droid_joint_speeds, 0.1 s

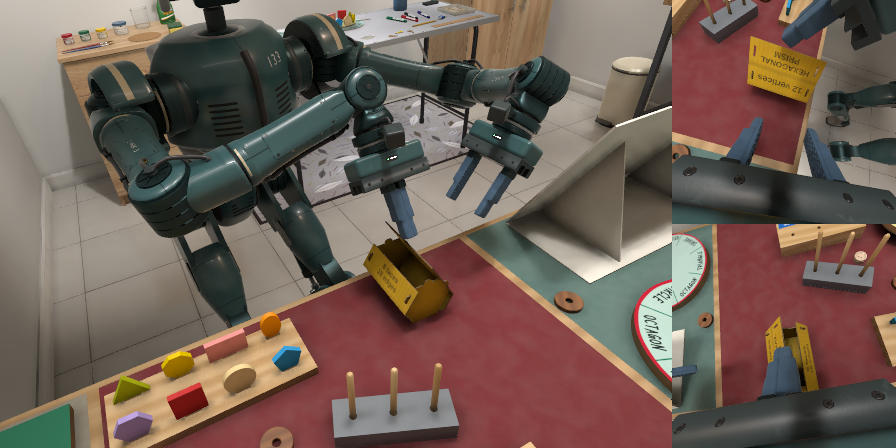R joints 87 9 -75 92 -128 103 83, 537 7 139, 56 -9 -82, -17 -99 -1, 0. L joints 75 37 -55 76 -75 92 -58, 539 145 127, -7 -62 -78, -99 11 -1, 53. Torso joints 246. Base. Camera 903 -384 554, -65 47 -60, 62 78 -6

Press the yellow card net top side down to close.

[-0.09, 0.05, -0.07, 0.05, -0.06, -0.08, 0.04, 1.00, -0.04, 0.04, 0.03, 0.07, 0.01, -0.06, 0.01, 0.15, 0.000, 0.000, 0.000, 0.00]
